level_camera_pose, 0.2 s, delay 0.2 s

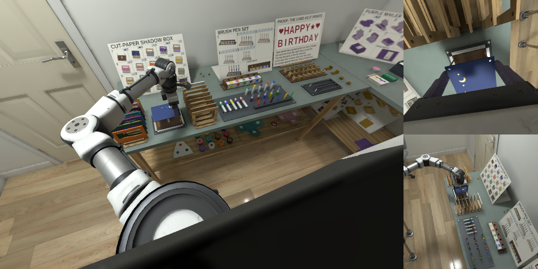R -142 556 551, 1 100 1, 31 1 -95, 104. Base. Camera 642, 0 82 57, 100 0 0
R464639388501600501531501405104 B500500500

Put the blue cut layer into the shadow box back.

R464648388501600502531501405094
